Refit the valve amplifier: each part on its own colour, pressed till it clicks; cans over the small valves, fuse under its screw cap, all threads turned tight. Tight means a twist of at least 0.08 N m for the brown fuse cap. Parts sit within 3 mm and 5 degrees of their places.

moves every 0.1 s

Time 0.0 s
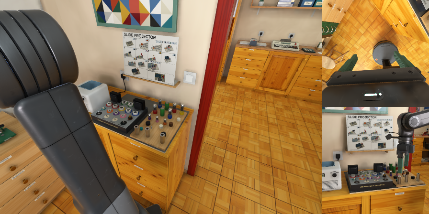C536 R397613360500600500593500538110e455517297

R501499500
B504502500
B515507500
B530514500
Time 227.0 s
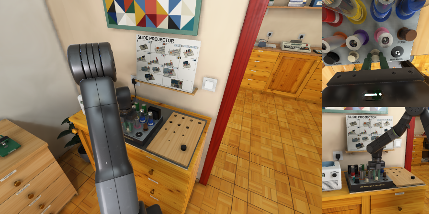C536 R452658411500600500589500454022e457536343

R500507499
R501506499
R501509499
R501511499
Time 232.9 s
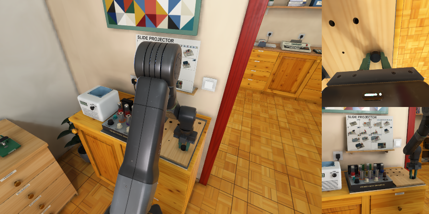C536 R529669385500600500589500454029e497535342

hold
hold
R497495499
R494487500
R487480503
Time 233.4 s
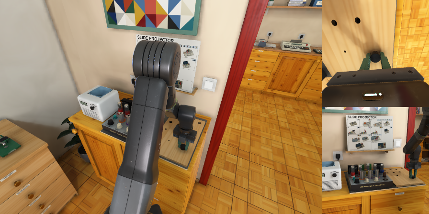C536 R529668385500600500589500454028e496534340

R476478506
R465477509
R457479511
R453481512
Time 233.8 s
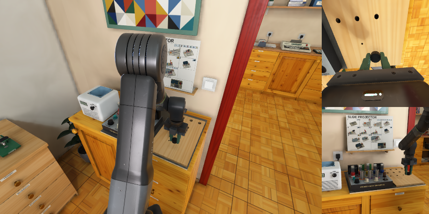C536 R515657389500600500589500454028e487529335

R452483513
R452485513
R451486512
R451487512
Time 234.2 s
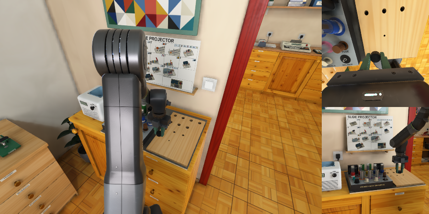C536 R494651395500600500589500454028e477527332

R451489513
R452493513
R455497512
R465504509
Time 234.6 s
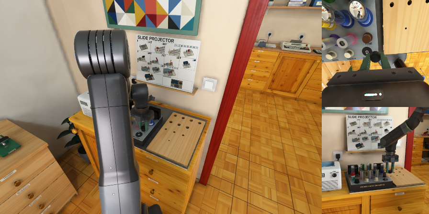C536 R473648401500600500589500454028e468528332

R479512505
R491512502
R497506500
hold
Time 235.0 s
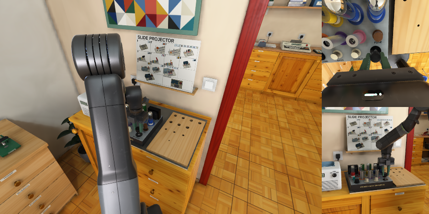C536 R467652403500600500589500454028e465530336

hold
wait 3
R501499498
hold
R501499499
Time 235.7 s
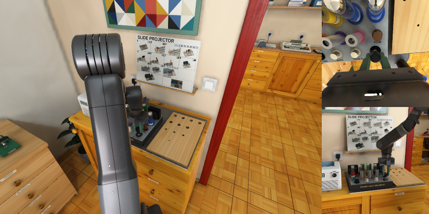C536 R468652403500600500589500454028e465530335

hold
hold
R500504499
R500509499
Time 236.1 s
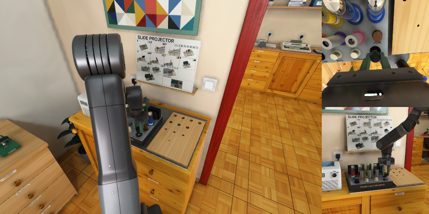C536 R468653403500600500589500454028e465530336

R500509499
R500507499
R500506499
R500505499
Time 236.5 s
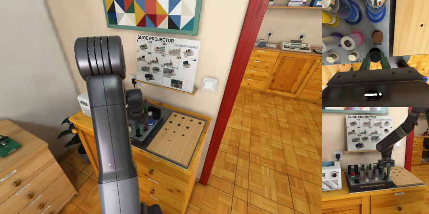C536 R468656403500600500589500454028e464532338

R500503499
hold
hold
hold
R500503499
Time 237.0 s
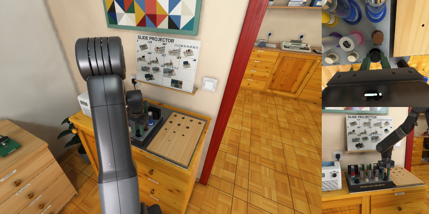C536 R468657403500600500589500454028e464532339

R500506499
R500507499
R500506499
R500509499
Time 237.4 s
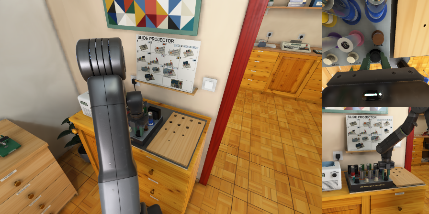C536 R468659404500600500589500454028e464533341

R500512499
hold
R501512498
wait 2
R501505498
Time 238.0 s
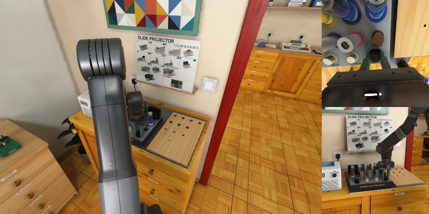C536 R468659404500600500589500454028e464533341

R501500498
R501499498
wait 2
R501498498500500500511
hold
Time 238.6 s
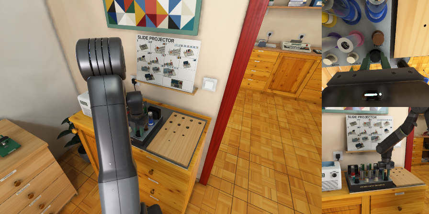C536 R468659403500600500589500454028e464533340

hold
hold
R500499499
hold
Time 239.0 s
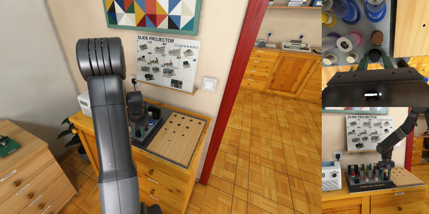C536 R468659403500600500589500454039e464532340

R500494500
R500483499
R500471498
R500461499
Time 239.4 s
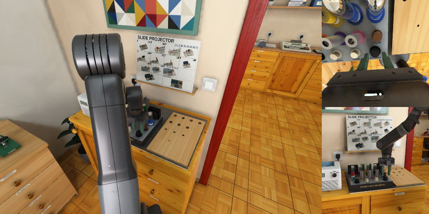C536 R468650403500600500589500454039e465530336

R500456499
R500456499
R500461499
R500469499
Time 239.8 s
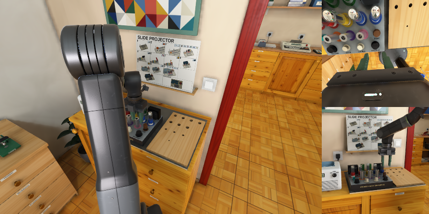C536 R468632403500600500589500454039e467524326

R500480499
hold
R500498499
hold
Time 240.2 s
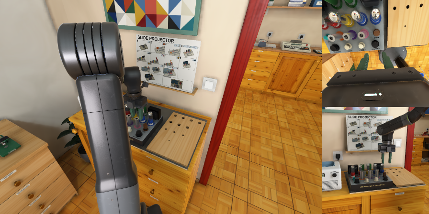C536 R468629403500600500589500454039e468523323

hold
hold
hold
hold
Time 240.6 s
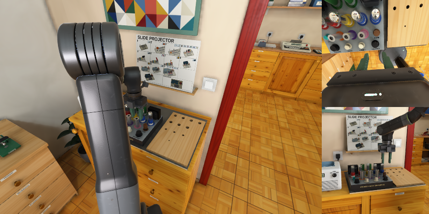C536 R468629403500600500589500454039e468523323

hold
hold
hold
hold
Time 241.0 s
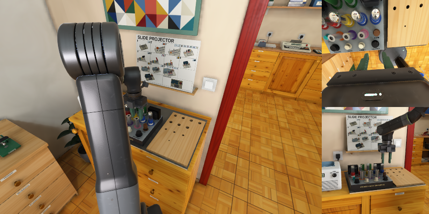C536 R468629403500600500589500454039e468523323

done
